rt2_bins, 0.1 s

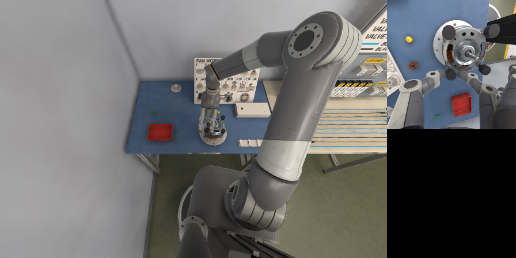R 491 190 138, -17 -1 -99, -98 -4 17, 29, tips 0 -27 176, 30 125 157, 0 25 178, -30 122 159. Base. Camera 3 171 874, 46 10 -88, 21 -98 0

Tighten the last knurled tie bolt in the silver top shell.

0 128 128 128 128 128 128 221 128 129 128 128 128 128 128 127 128 128 128 128 128 128 128
